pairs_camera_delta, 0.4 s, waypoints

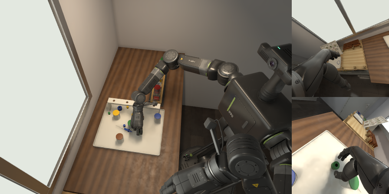R -36 203 1243, 0 61 79, -7 79 -61, 44, tips 15 18 124, 24 76 125, 6 76 125, -10 40 66, -22 39 59. L 104 255 554, 1 62 79, 96 -23 17, 96, tips 15 12 123, 21 -106 124, 4 -106 125, -13 -107 122, -28 -104 102. Base. Camera 1154, 0 -61 -79

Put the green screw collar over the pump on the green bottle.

R: position x=+0 y=+10 z=+13 grip=-1 thumb thumb_x=+0 thumb_y=+1 thumb_z=+0 index index_x=+0 index_y=-1 index_z=+0 middle middle_x=+0 middle_y=-1 middle_z=+0 ring ring_x=+0 ring_y=+0 ring_z=+0 little little_x=+0 little_y=+0 little_z=+0 | L: position x=+0 y=+0 z=+0 rotation rx=+0.1 ry=-0.1 rz=+0.1 | base forward=+0 left=+0 turn_left=+0.0
